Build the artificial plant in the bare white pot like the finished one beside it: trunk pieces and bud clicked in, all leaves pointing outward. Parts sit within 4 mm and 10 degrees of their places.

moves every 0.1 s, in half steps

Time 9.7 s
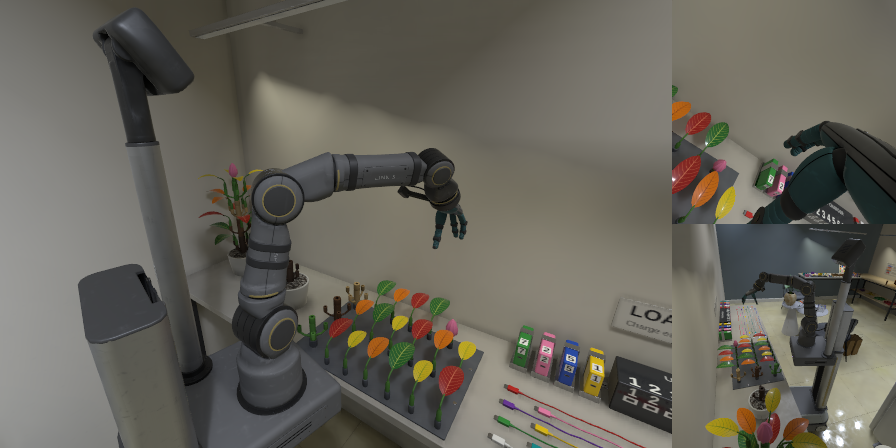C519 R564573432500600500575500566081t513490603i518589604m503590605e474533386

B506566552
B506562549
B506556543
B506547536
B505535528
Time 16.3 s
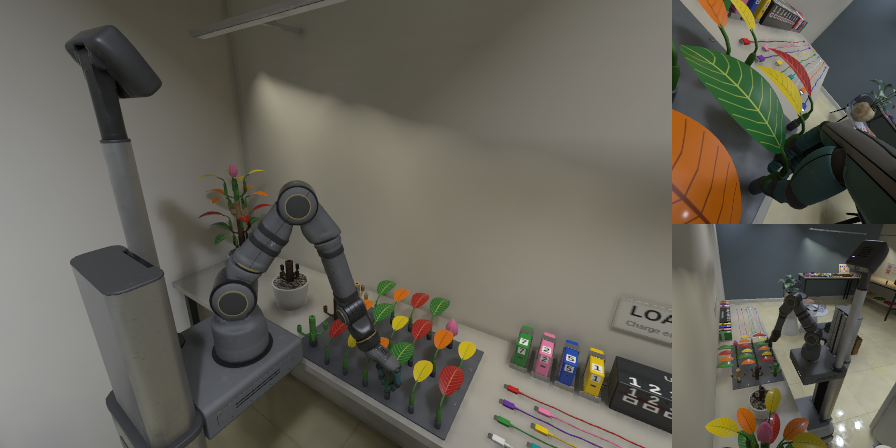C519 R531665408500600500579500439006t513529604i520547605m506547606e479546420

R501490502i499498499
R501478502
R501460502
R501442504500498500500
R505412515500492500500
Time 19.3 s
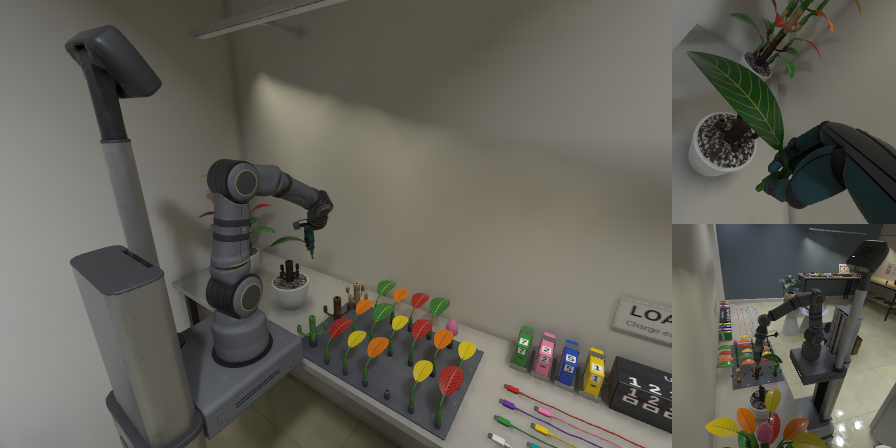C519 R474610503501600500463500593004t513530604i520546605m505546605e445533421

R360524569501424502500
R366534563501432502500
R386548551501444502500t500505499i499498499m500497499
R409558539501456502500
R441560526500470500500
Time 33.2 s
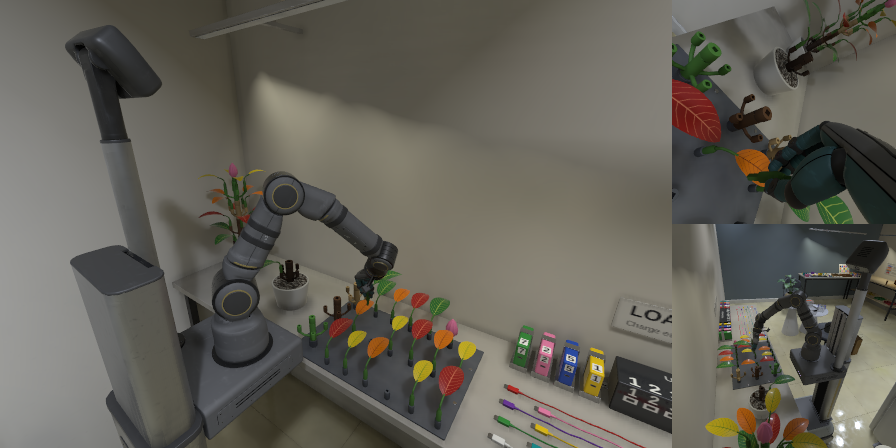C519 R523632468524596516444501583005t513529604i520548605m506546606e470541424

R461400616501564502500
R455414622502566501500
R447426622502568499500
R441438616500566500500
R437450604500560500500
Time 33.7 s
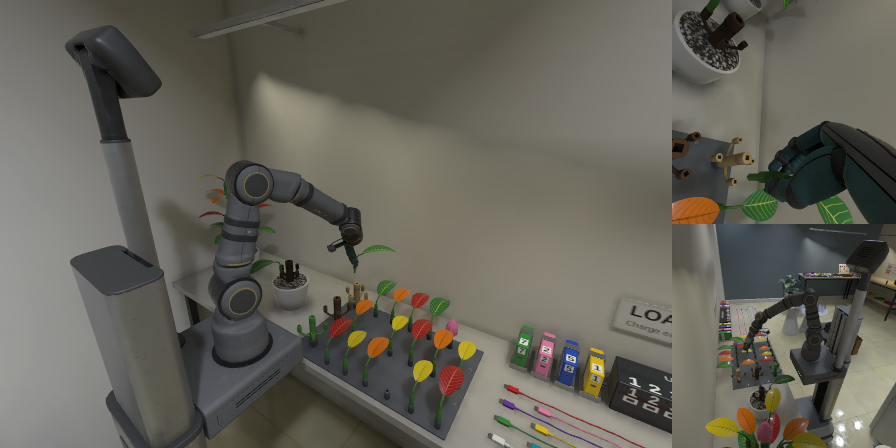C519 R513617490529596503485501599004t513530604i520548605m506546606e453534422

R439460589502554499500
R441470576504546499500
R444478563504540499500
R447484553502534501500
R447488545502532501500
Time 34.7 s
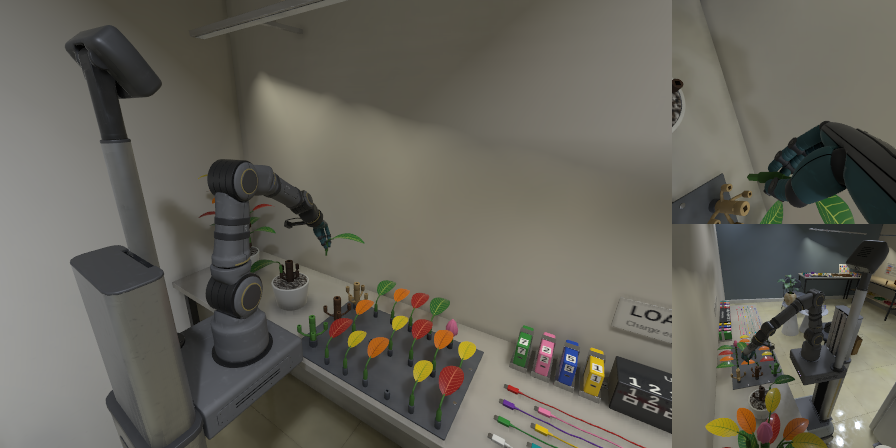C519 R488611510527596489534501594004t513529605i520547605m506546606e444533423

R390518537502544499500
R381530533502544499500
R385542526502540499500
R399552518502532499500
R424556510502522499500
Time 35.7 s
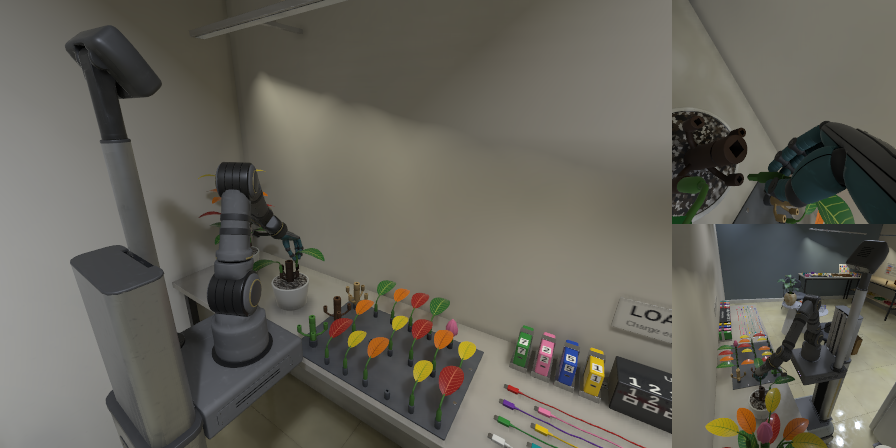C519 R461625516523596482561500579004t512529605i520547605m506546606e441537436

R502500499
hold
hold
hold
R504498499
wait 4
R504504499500494500500
R506510498500488500500
R506516498500488500500
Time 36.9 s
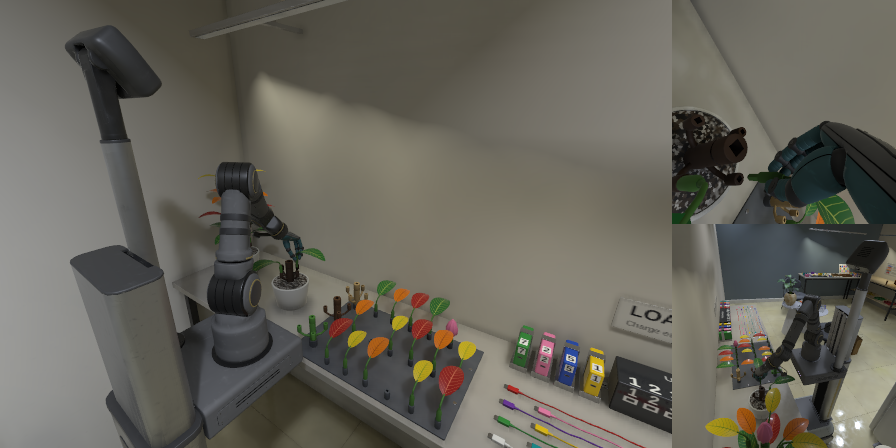C519 R462626516524596483559500581004t512529605i520547605m506546606e442536436

R505522496
R504524499
R502524499
R500518500
hold
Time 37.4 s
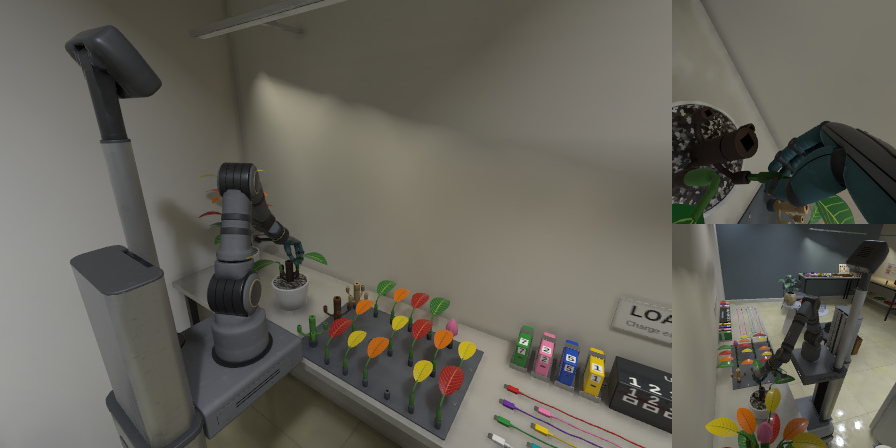C519 R462630516524596483556500583004t512529605i520547605m506546606e442537437

hold
hold
hold
R502506499
R501514502
R501520502
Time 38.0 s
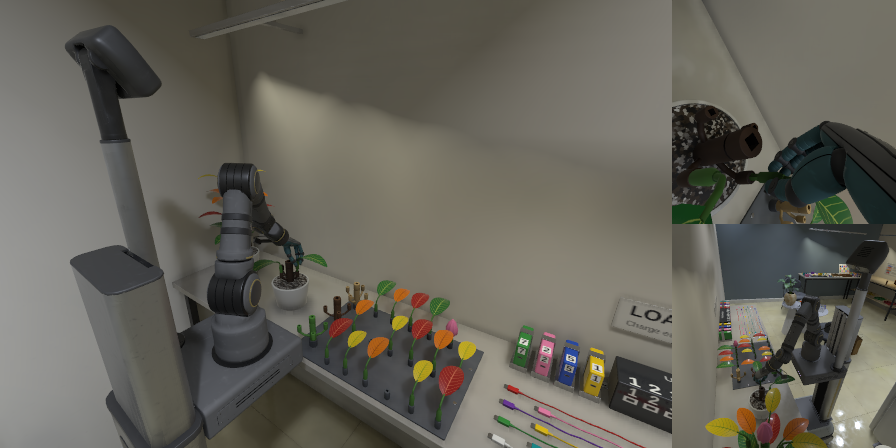C519 R462631516524596483556500583004t512529605i520547605m506546606e442537438

R501520502
R500514500
hold
hold
hold
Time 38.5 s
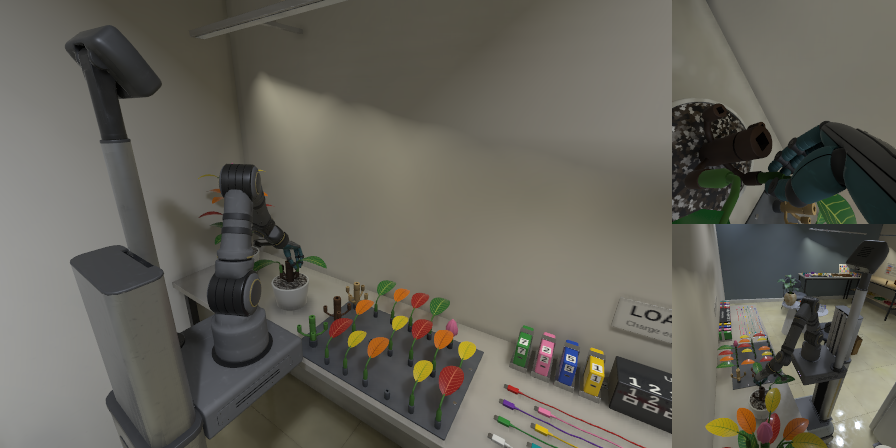C519 R462634516524596483556500583004t512529605i520547605m506546606e442538440

hold
Rt500504499i500499500m500499500
Rt501500500i500499500m500500501
Rt500499500i500501500m500501500
Rt500498500i500502500m500502500
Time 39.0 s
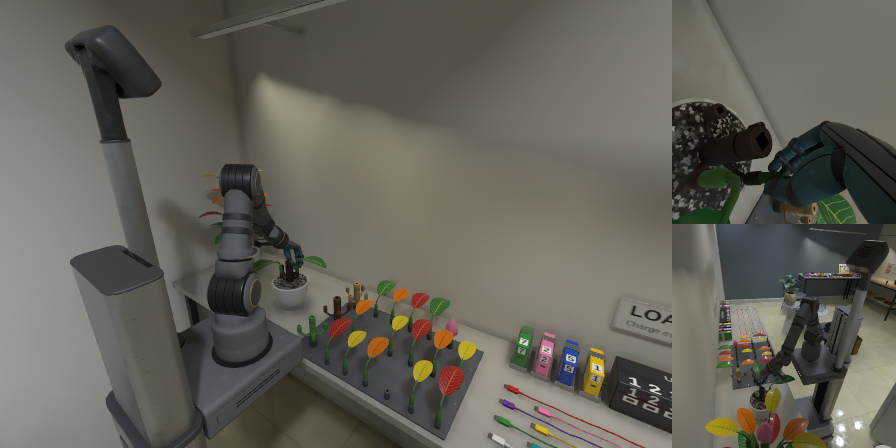C519 R462634516524596483556500583007t512528605i520548606m506547606e442538440

Rt500498500i500503500m500502499
Rt500497500i500503500m500503500
Rt500492500i500508500m500510500
Rt500491500i500510500m500513500
Ri500509500
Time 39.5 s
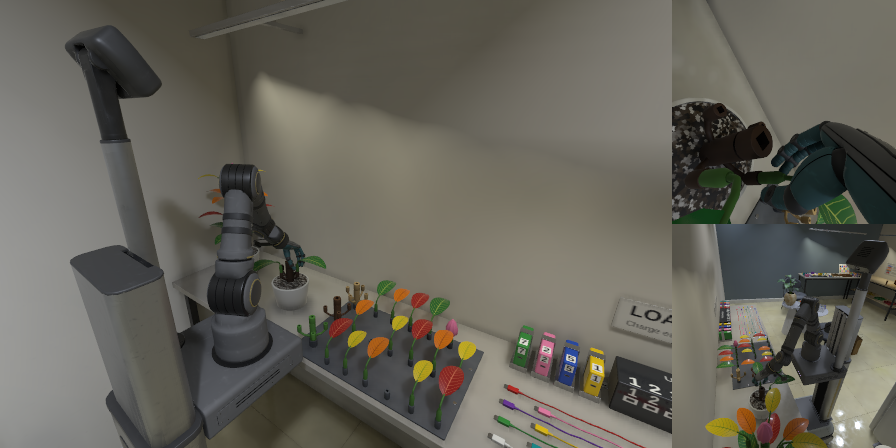C519 R462634516524596483556500583025t512520605i520557606m506558606e442538440

hold
Rm499501500
hold
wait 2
R502484499
R502458499
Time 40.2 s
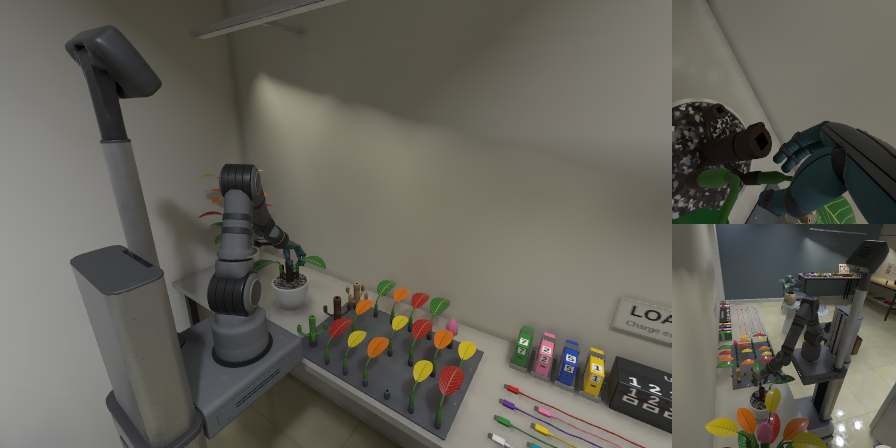C519 R462633516524596483556500583030t512518605i520561606m505560606e442538440

R513430496501504502500
R530410489502510501500
R560410476503520503500
R592422460503528503500
R621448445504538505500
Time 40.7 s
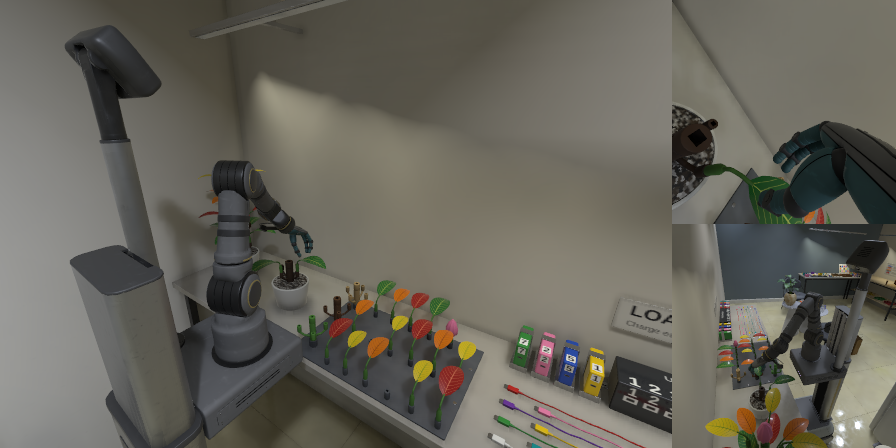C519 R471618512521596483565500576030t512518605i520561606m505560606e442535430

R643474434506548507500
R654498429508556506500
R658516428508562506500
R657528426510566505500
R656538427510568505500
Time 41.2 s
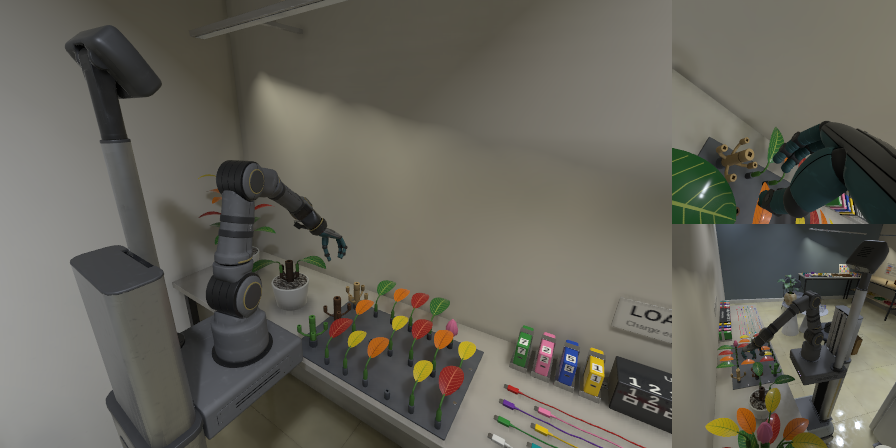C519 R500619499509598482589500546030t512518605i520561606m505560606e446535429

R652546428512570505500
R650552428513572502500
R645556428513572500500
R643558428513572500500
R643562428512570498500
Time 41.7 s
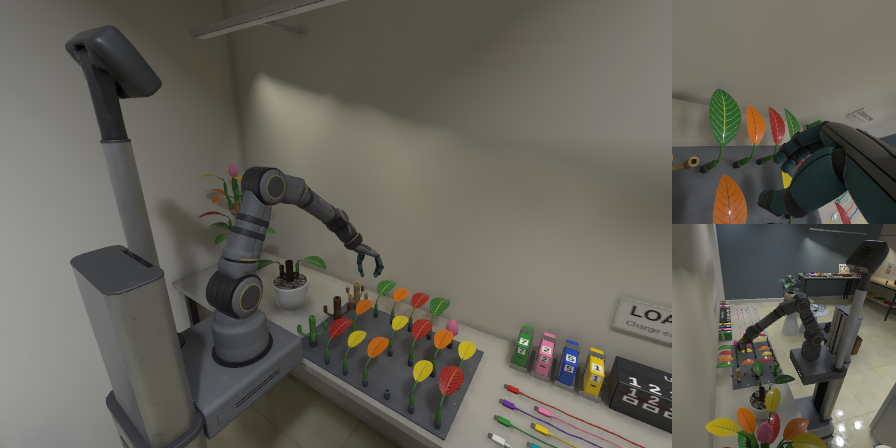C519 R529629486499599488600501499030t512518605i520561606m505560606e457540438

R642564429512568498500
R642568429512566497500
R641570427511564495500
R638572430510558493500
R632574432508552493500
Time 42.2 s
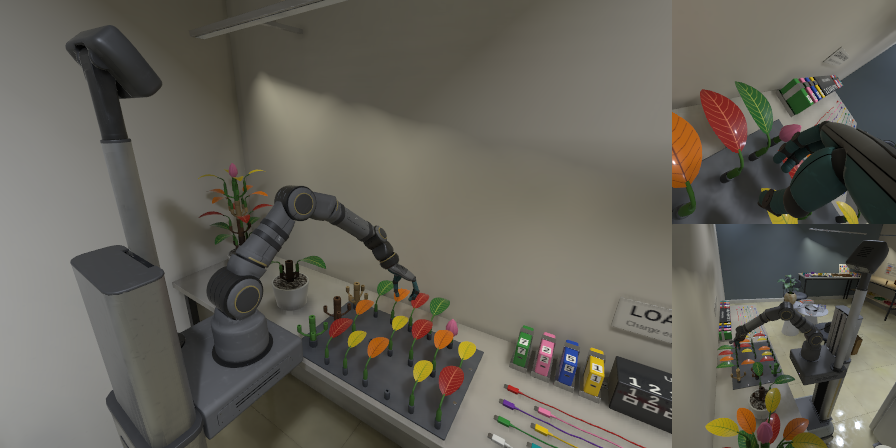C519 R557643472498600496590500456030t512518605i520561606m505560606e473554447

R620574439507542494500
R604572448505532496500
R577568463505522496500
R549560477503514497500
R524546489
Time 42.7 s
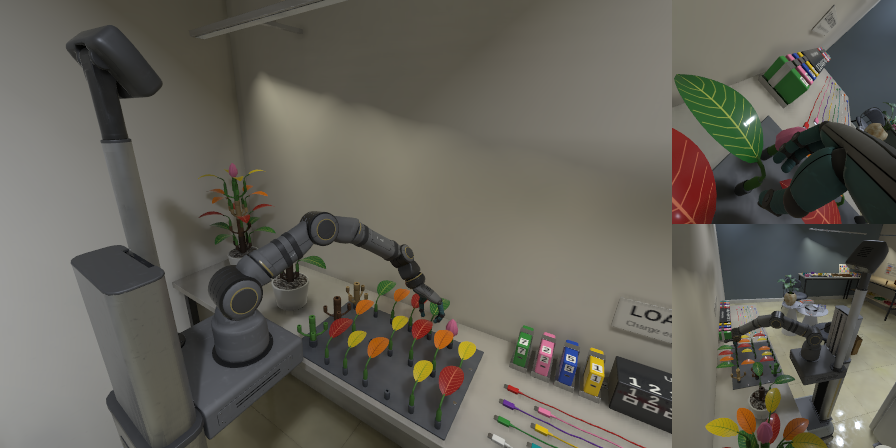C519 R574656464499600500580500439030t512518605i520561606m505560606e488572449

R509528495
R504512499
hold
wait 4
R498500501
hold
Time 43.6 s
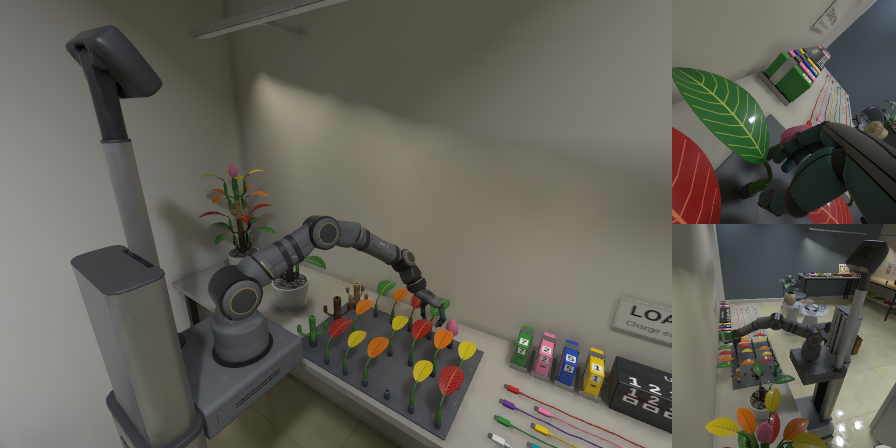C519 R575659464500600500579500439030t512518605i520561606m505560606e489575449

hold
hold
R498508499t501505500i500496500m500496500
R498516499t501507500i500494500m500494500
R498524501i500494500m500494500
R498528501t500506500i500494500m500494500
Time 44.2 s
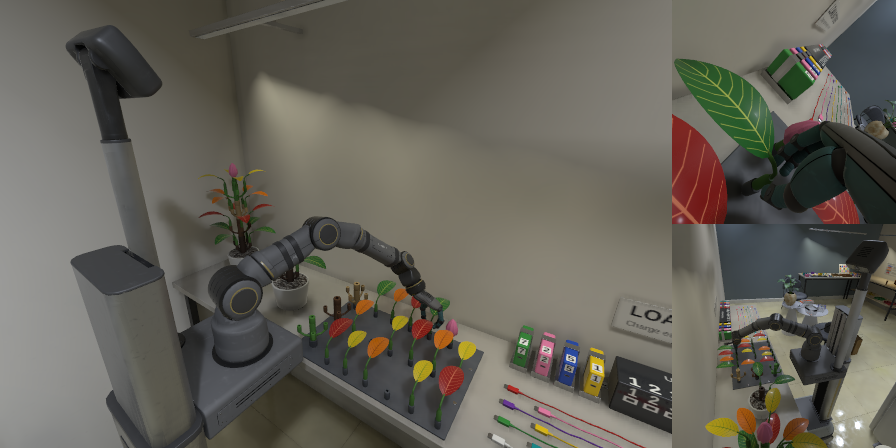C519 R574661464500600500579500439018t513524605i520555606m505555606e489576449

R500526500t500505500i500494500m500494500
R500522500t500505500i500494500m500494500
R500514500t500506499i500493499m500494499
Rt500506499i500493499m500494499
Rt500501500i500499500m500494500
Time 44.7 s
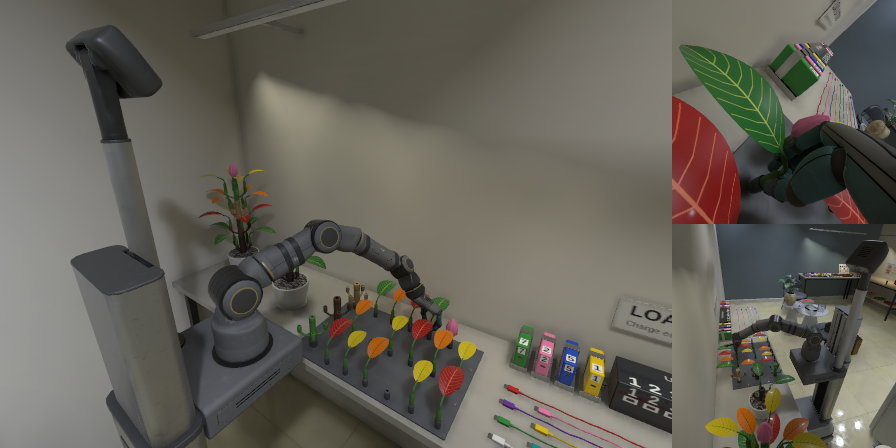C519 R574665464500600500579500439006t513529605i521547606m505547606e490578450

Rt500504499i499498499m500499499
Rt501508497i499497498m500498498
hold
Rt500505498i499498499m500498499
Rt500504499
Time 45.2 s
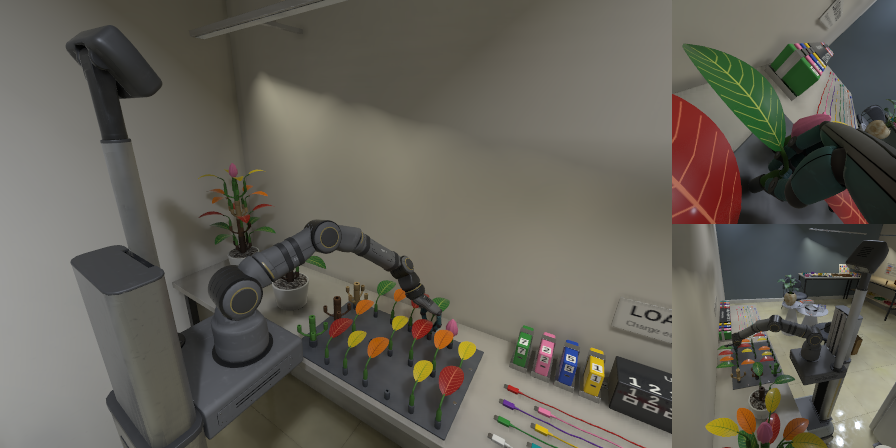C519 R574665464500600500579500439005t513530604i520548605m505547605e490578450

hold
hold
R500490500
R500478500
R500458500
R498442501
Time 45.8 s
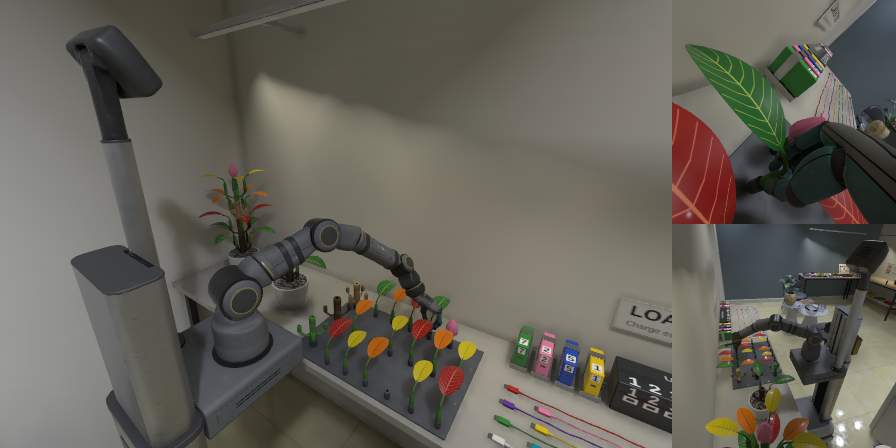C519 R574662464500600500579500439005t513530604i520548605m505547605e489577450

R485424513500496500500
R467410529500490500500
R437406554500480500500
R411408572500472500500e430406498
R389416589500464500500
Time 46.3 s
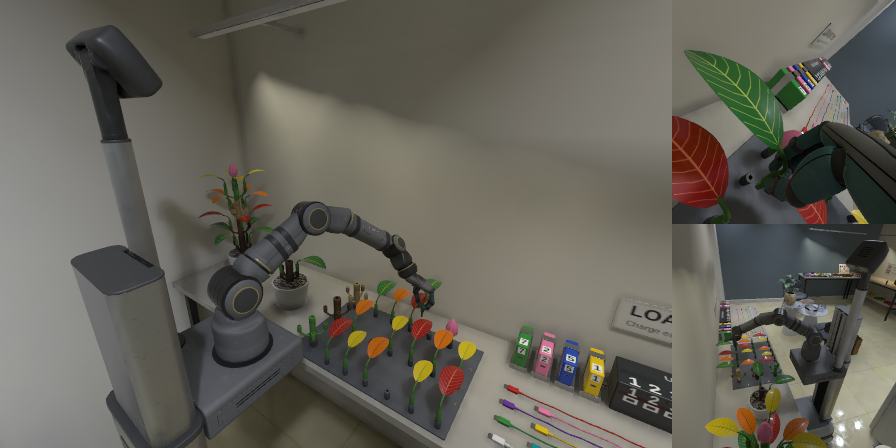C519 R566646470500600500584500446005t513530604i520548605m505547605e481563449

R376426595500458500500t501505498i500497499
R368436598501450502500t501506498i500496499
R366442596499446502500m500497498
R363446595501442502500
R360450592500440500500
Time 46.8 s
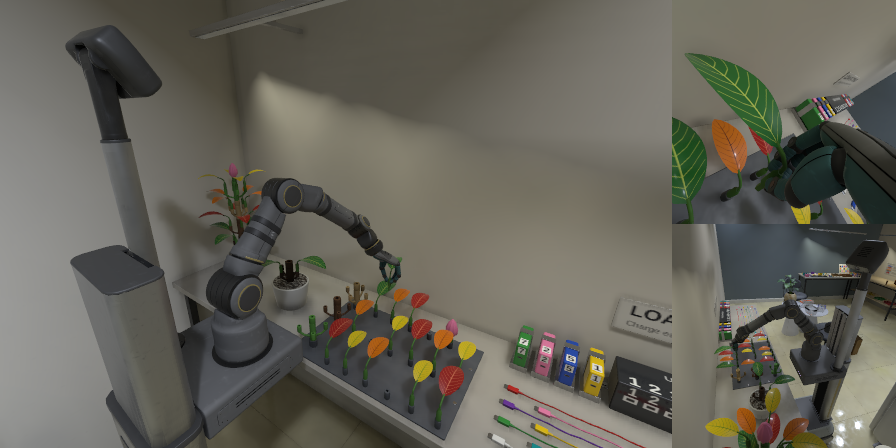C519 R541633489500600500597500476004t513530604i521548605m505547605e464547446

R358452590500436500500
R355454587500436500500t500504499i499498499m500499499
R352456586499434502500
R351460582499434502500i499497499m500498499
R348462579501434502500m500498500
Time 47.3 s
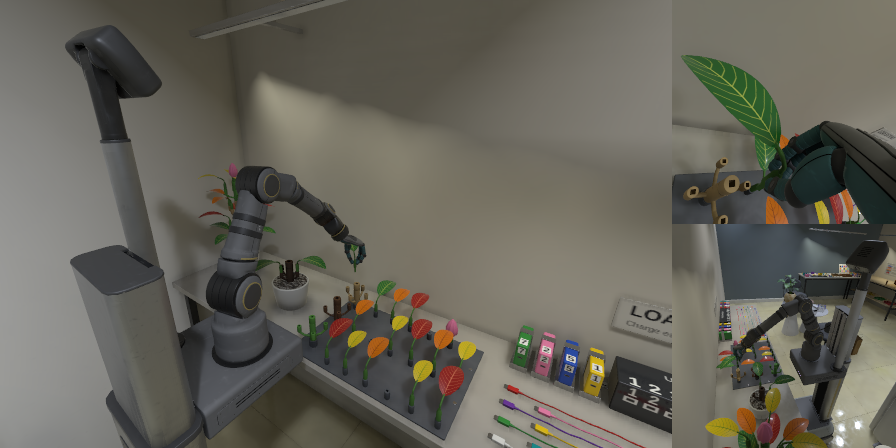C519 R512624506500600500598500520005t513530604i520548605m505547604e452539439

R347466575500436500500
R342468572500438500500
R339472569500440500500
R335478564501444502500
R334486558501446502500
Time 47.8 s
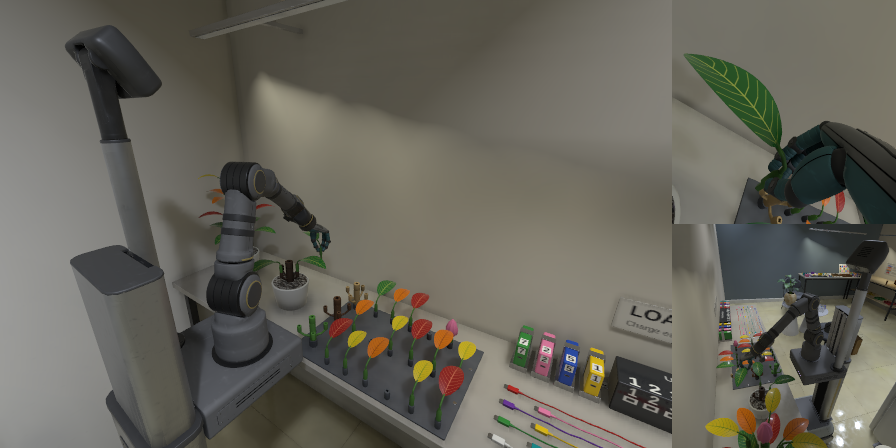C519 R481618520501600500581499558005t513530604i520548605m505547605e445536434

R336494551501454502500
R342504543501460502500
R360516533501470502500
R383528522501478502500
R420536513
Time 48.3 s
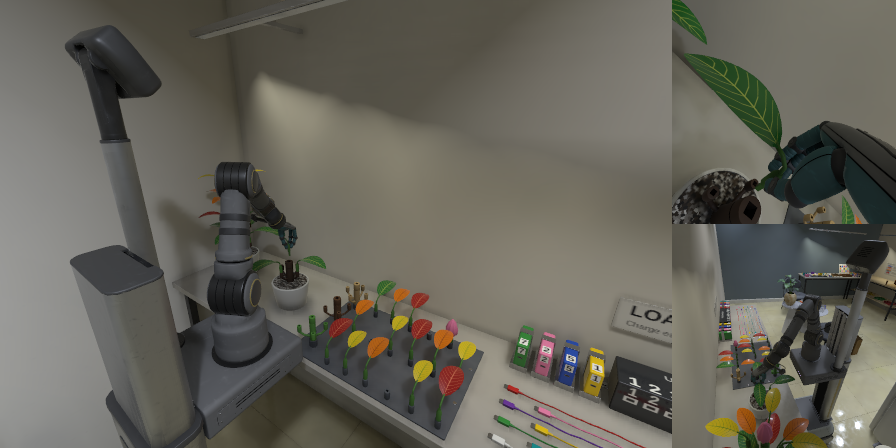C519 R451619528500600500563500577005t513530604i520548605m505547605e441536436

R452540506
R478532502500498500500
R494518500500498500500
R500506500
hold
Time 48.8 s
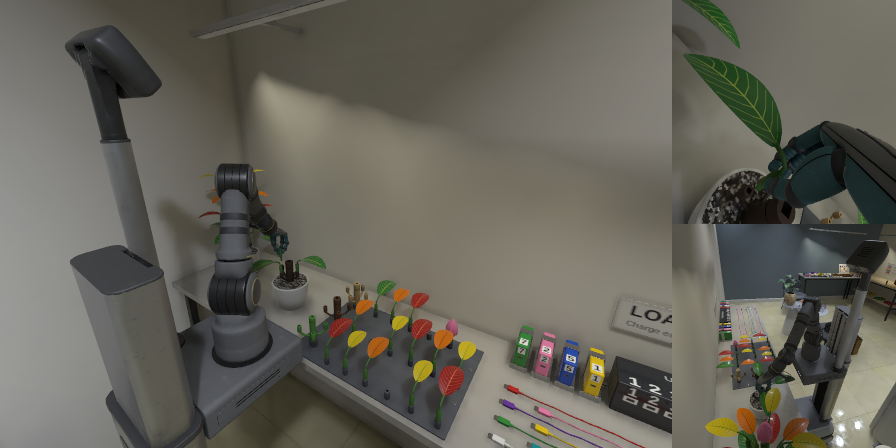C519 R444625529500600500561500579005t513530604i520548605m505547605e440538439

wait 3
R504498499
hold
hold
R504500499
hold
hold
R501504502500494500500
R501510502500490500500
R501516502
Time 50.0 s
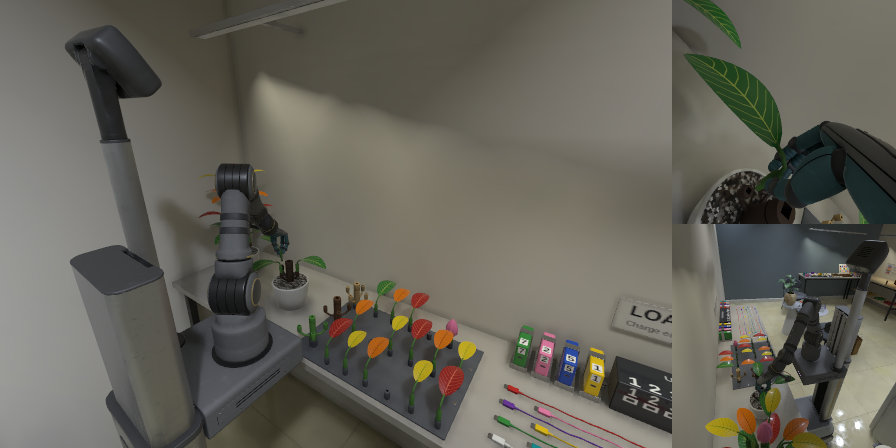C519 R444625529500600500559500581005t513530604i520548605m505547605e440538439

R502522499
R502524499
R502524499
R502518499
hold
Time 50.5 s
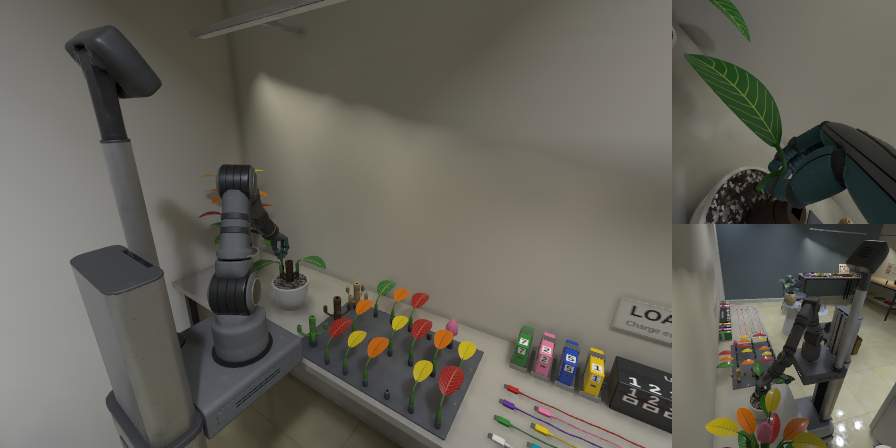C519 R444630529500600500557500582005t513530604i520548605m505547605e440539441

hold
hold
hold
R503506497
R505514496
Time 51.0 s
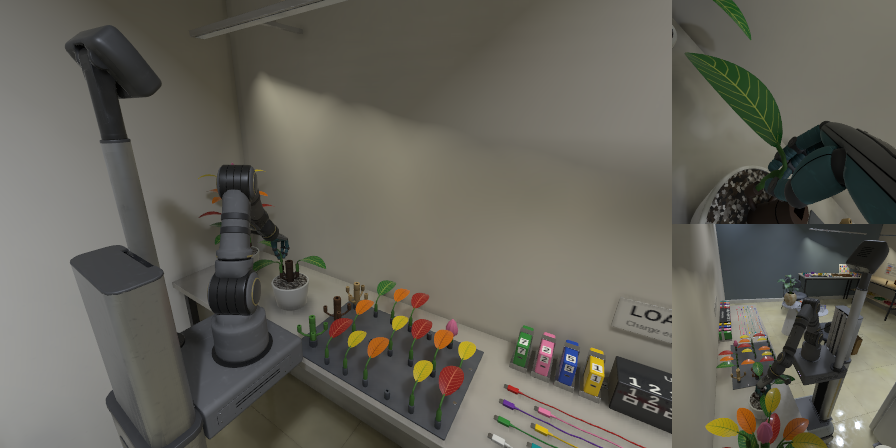C519 R444630529500600500557500582005t513530604i520548605m505547605e440539442

R505520494
R505520494
R503514497
R503508497
hold
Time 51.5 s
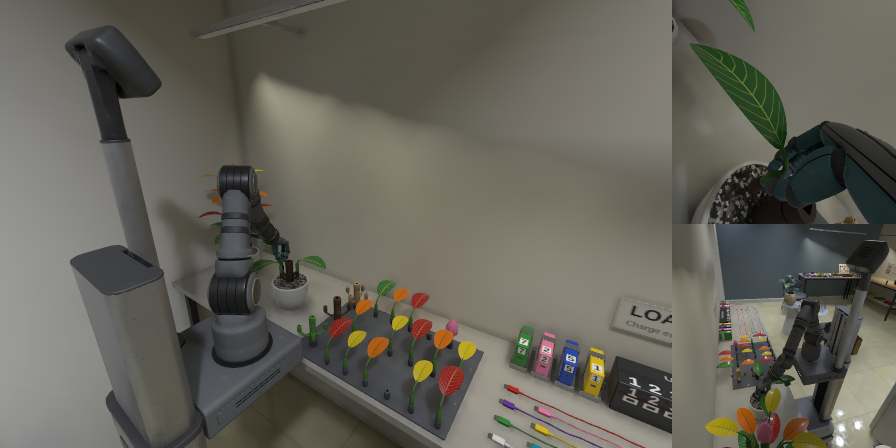C519 R445634528500600500557500582005t513530604i520548605m505547605e439540443

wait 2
Rt499503499i500498499
Rt500501500i500499500m500499500
Rt500499500i500501500m500501500
Rt500499500i500502500m500502500
Rt500498500i500502500m500503500
Rt500497500i500503500m500503500
Rt500494500i500506500m500507500
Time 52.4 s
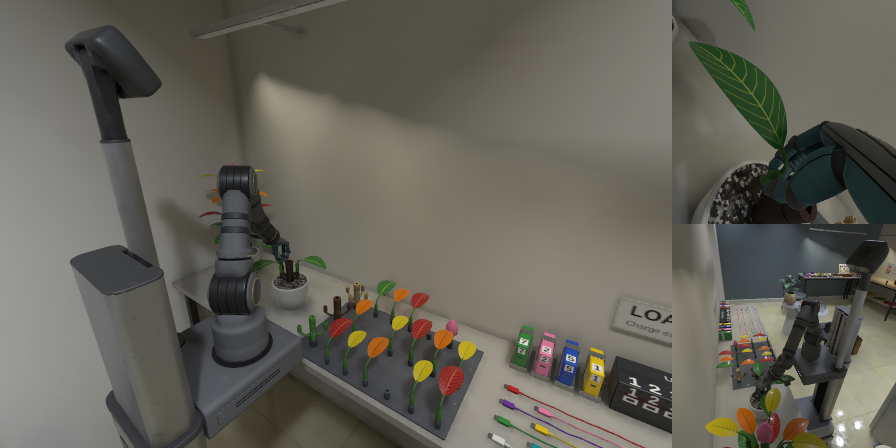C519 R445634528500600500557500582010t513528604i521550605m505550605e439540443

Rt500490500i500510500m500511500
Rt500492500
Ri499506500
hold
hold
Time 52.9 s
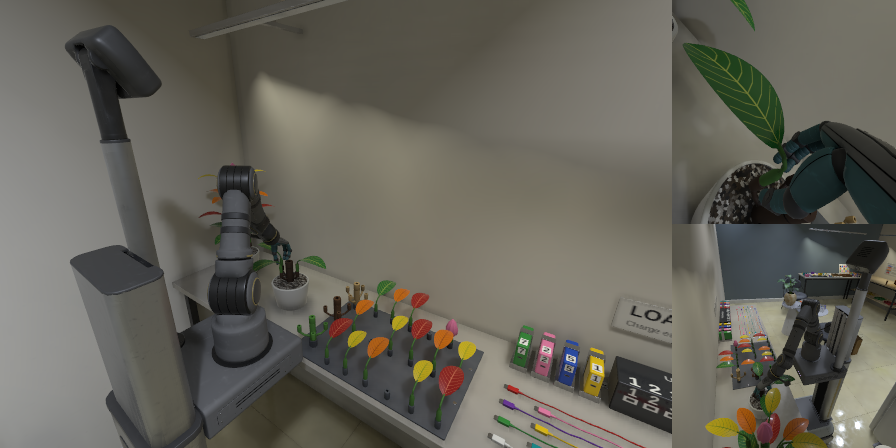C519 R445634528500600500557500582029t513519604i520561605m505561605e439539443

R502494499
R502472499
R506442498500498500500
R518412490500492500500
R536394481498484499500
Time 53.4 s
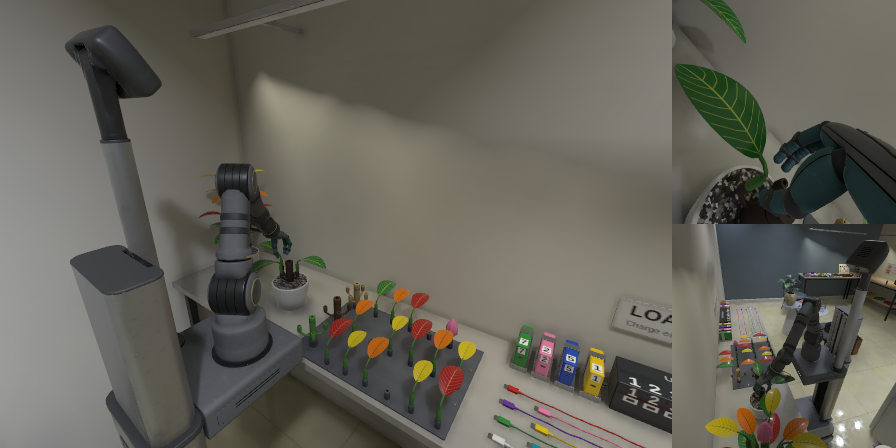C519 R446625528500600500556500583030t513518604i520561605m505561605e440538439

R561398467497474497500
R583414457496466495500
R598440450496462493500
R602462451498460492500
R599482454498460492500
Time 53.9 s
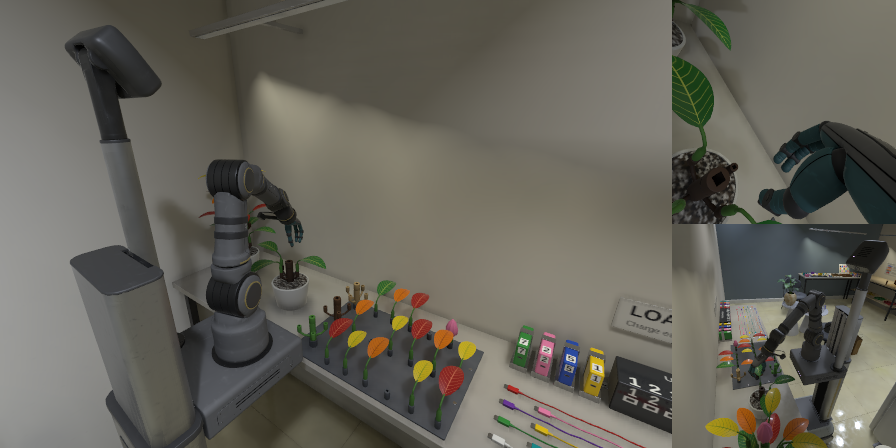C519 R462611519504600498536500593030t513518604i520561605m505561605e442533425

R594494457498462492500
R587504462498462492500
R585510464500462492500
R583516465499458490500
R587522464499456490500
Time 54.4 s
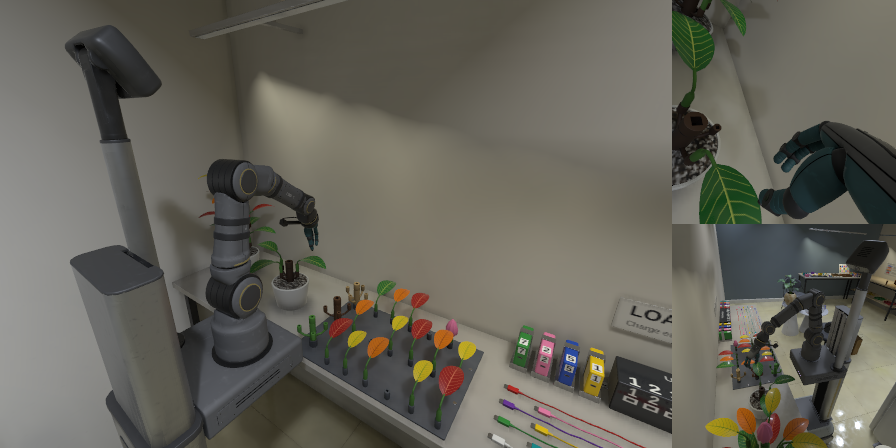C519 R479613512509600499510500599030t513518604i520561605m505561605e444533422

R593530462499450490500
R603538459501446489500
R613548458502440487500
R622558455504434486500
R627568456504432486500
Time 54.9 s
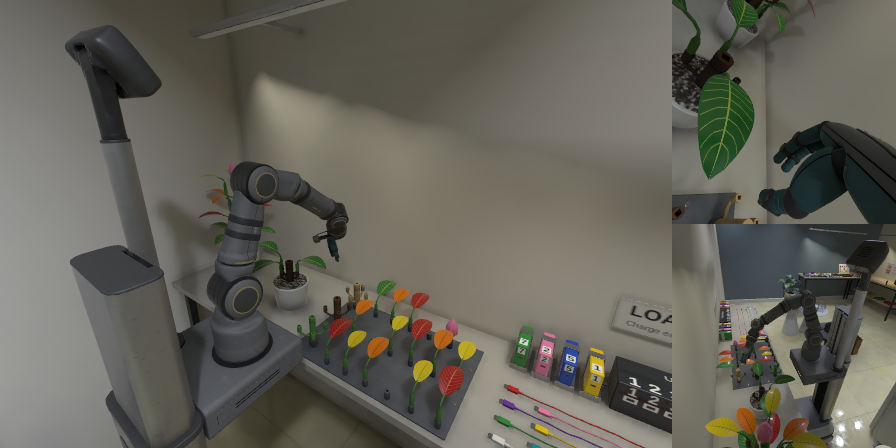C519 R501621504516599504472500596030t513518604i520561605m505561605e454536428

R629576455507430488500
R627586456507434488500
R623594459507436488500
R614604462507442489500
R600608466508448491500
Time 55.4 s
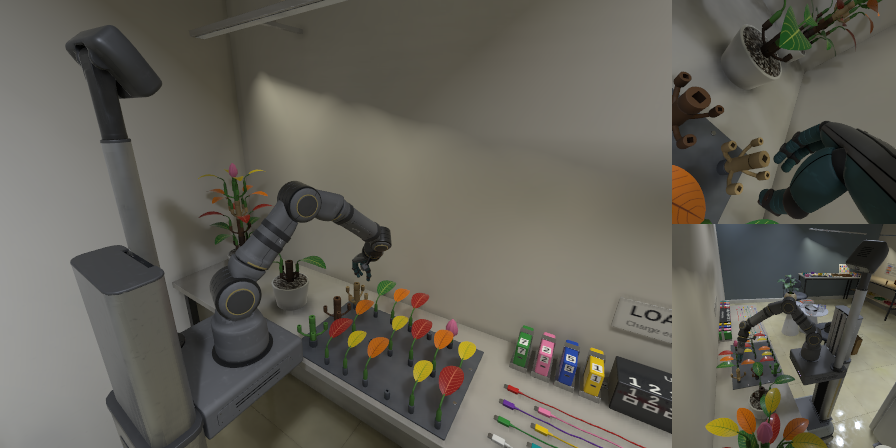C519 R525639497519597517434500575030t513518604i520561605m505561605e478549435

R577608473507460494500
R557602481505468494500
R533586490503480495500
R517568495501488498500
R506542498501494498500
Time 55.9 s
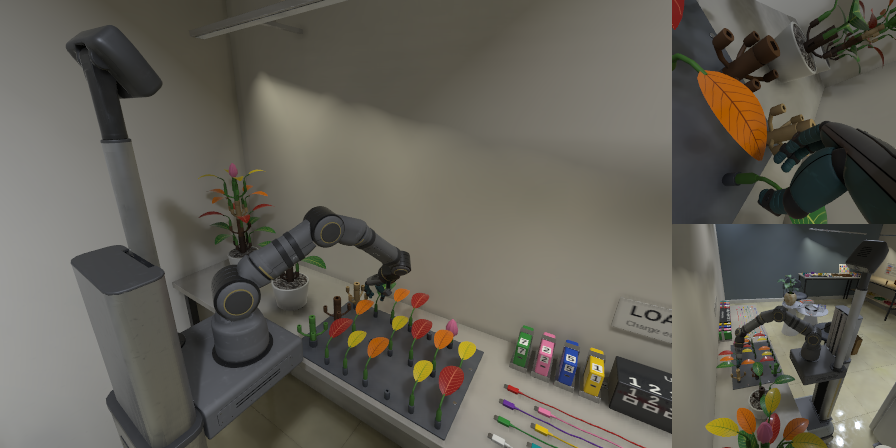C519 R534657495518596523422500562030t513518604i520561605m505561605e492567438

R502522499
hold
hold
hold
hold
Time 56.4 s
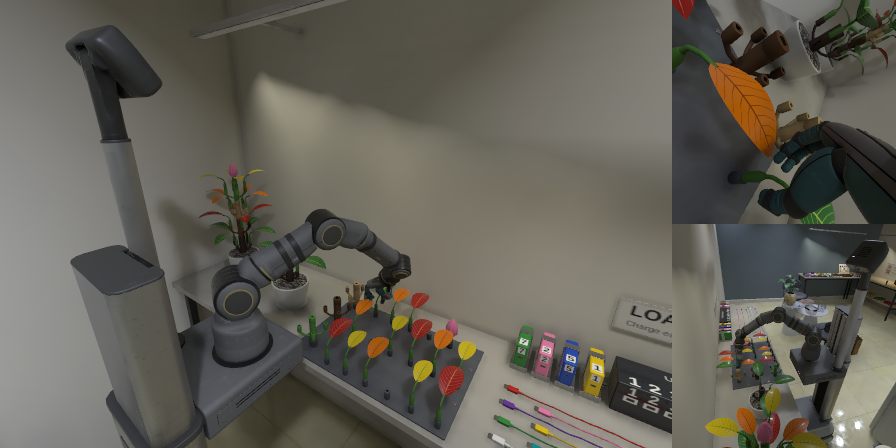C519 R534659495518596523421500561030t513518604i520561605m505560605e493569438

hold
R498500501
hold
hold
Rm500501500
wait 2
R498508501t500505500i500495500m500496500
R498518499
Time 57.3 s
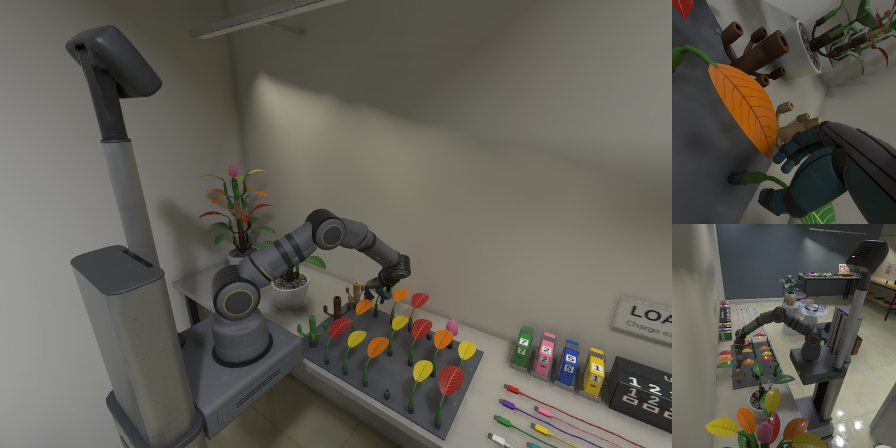C519 R534659495518596523421500561025t513520604i520559605m505558605e492569438

R498528499i500495500m500496500
R500532500t500504500i500495500m500496500
R498530501t500504500i500495500m500496501
R499526502i500495500m500497501
R497520503t500504500i500495500m500496501
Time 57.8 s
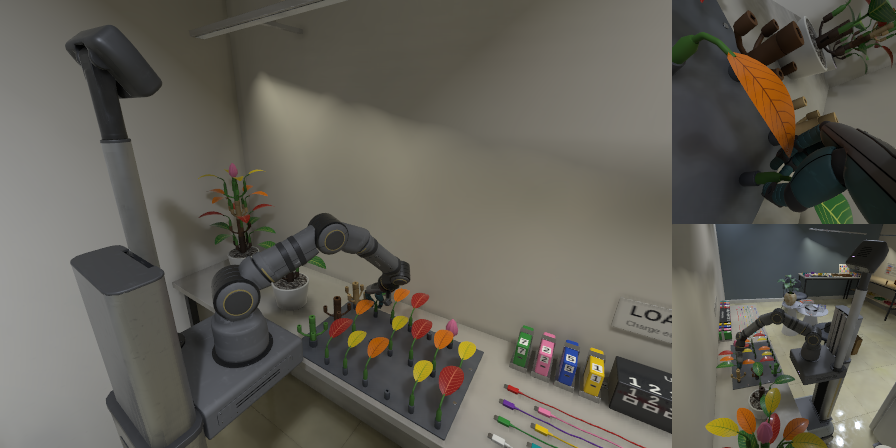C519 R534664494518596523421499561012t513526604i520551605m505550605e494572438

Rt500504500i500495500m500495500
R500502500t500504500i500495500m500495500
Rt499500500i500494500
Rt500503499i500498499m500498499
Rt500508498i499498499m500497498
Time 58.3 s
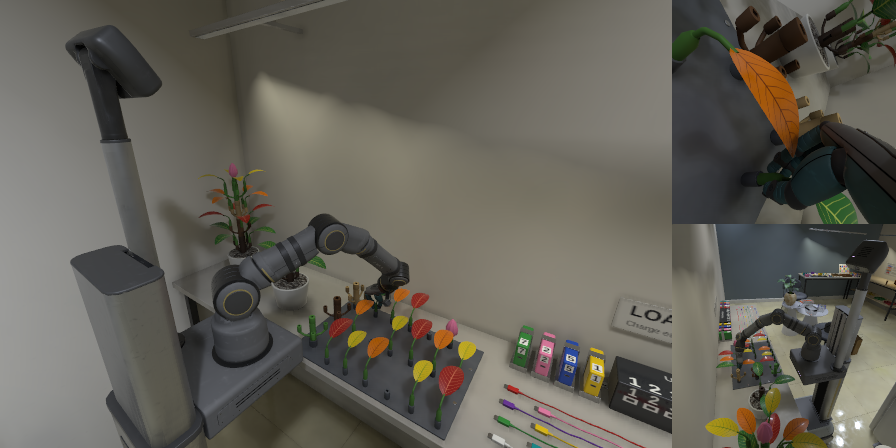C519 R534665495518596523421500561006t513527605i520546606m505546606e494572438

Rt501509497
Rt501509498i499497499m500496499
Rm500496498
Rt500507498i499495498
hold
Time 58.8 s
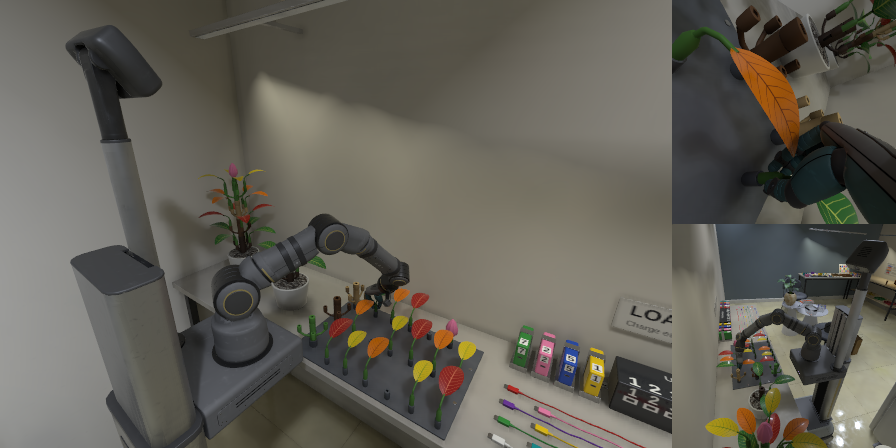C519 R534665495518596523421500561005t513529604i520547606m505546605e494572438

R500494500
R500484500
R500470500
R500456500
R494434502
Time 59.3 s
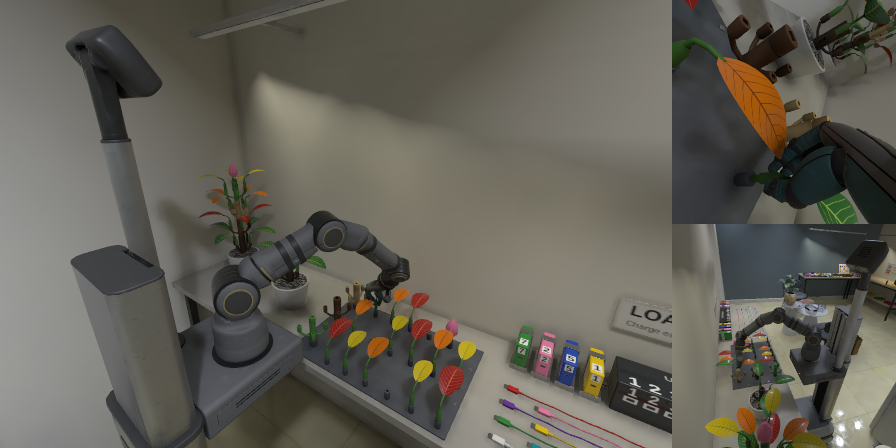C519 R534661495518596523421500561005t513529604i520547605m505545605e493570438

R483408507
R462388520
R435382534
R408388548
R386402559
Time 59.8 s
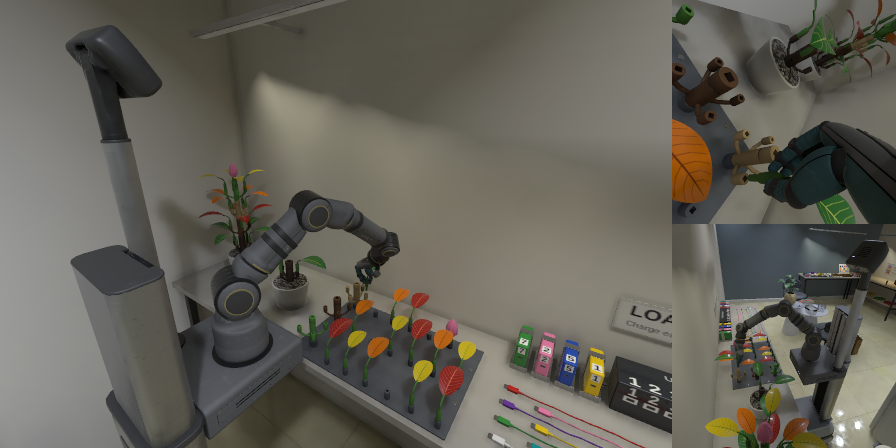C519 R523640500518596523421500562004t513529604i520547605m505545605e484556436

R372420567t501507498i500497499
R362436570
R357448572
R355456572501498502500
R353462573
